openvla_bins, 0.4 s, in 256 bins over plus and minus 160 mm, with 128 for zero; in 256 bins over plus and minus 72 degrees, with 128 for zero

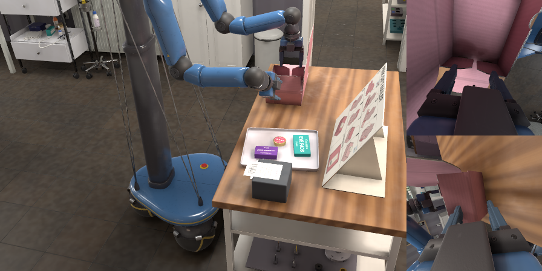R 300 -184 1822, 51 12 85, -12 99 -6, 58. L 403 -329 2056, 9 83 55, -95 -9 29, 76. Base. Camera 990, -8 -83 -56

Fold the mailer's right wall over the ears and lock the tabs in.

140 109 164 112 126 132 126 128 128 128 128 128 128 211 128 128 128
